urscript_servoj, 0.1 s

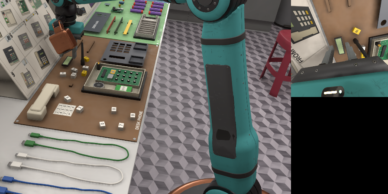R joints 11 13 97 0 70 -121, 758 -136 36, 0 0 -100, -94 -33 0, 37. Camera 49 745 635, 33 -75 -57, -89 -45 8
servoj([0.1937, 0.2237, 1.6908, 0.0032, 1.2244, -2.1065])
rq_move(170)

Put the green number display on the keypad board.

servoj([0.1940, 0.2294, 1.7103, 0.0033, 1.1993, -2.1070])
